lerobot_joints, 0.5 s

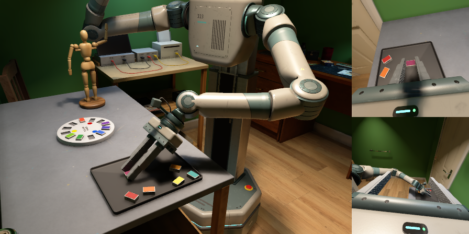R joints 69 49 -11 137 -72 67 24, 411 -117 530, 28 93 -22, 95 -31 -10, 128. L joints 59 41 -75 99 -151 51 52, 775 172 26, 73 -24 -64, -31 -95 0, 31. Torso joints 695. Base. Camera 1177 674 495, -70 -58 -42, -64 77 1
{"right_j1.pos": 69.1, "right_j2.pos": 48.9, "right_j3.pos": -10.9, "right_j4.pos": 137.2, "right_j5.pos": -72.2, "right_j6.pos": 66.8, "right_j7.pos": 24.5, "right_grip.pos": 100, "left_j1.pos": 58.9, "left_j2.pos": 40.8, "left_j3.pos": -74.8, "left_j4.pos": 99.4, "left_j5.pos": -151.5, "left_j6.pos": 50.8, "left_j7.pos": 52.1, "left_grip.pos": 24, "t1.pos": 694.8, "forward.pos": 0.0, "left.pos": 0.0, "turn_left.pos": 0.0}

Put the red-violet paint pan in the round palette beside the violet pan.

{"right_j1.pos": 68.9, "right_j2.pos": 48.9, "right_j3.pos": -10.9, "right_j4.pos": 137.3, "right_j5.pos": -72.2, "right_j6.pos": 66.7, "right_j7.pos": 24.4, "right_grip.pos": 100, "left_j1.pos": 63.9, "left_j2.pos": 40.3, "left_j3.pos": -76.8, "left_j4.pos": 104.3, "left_j5.pos": -144.0, "left_j6.pos": 50.9, "left_j7.pos": 46.0, "left_grip.pos": 19, "t1.pos": 695.6, "forward.pos": 0.0, "left.pos": 0.0, "turn_left.pos": 0.0}
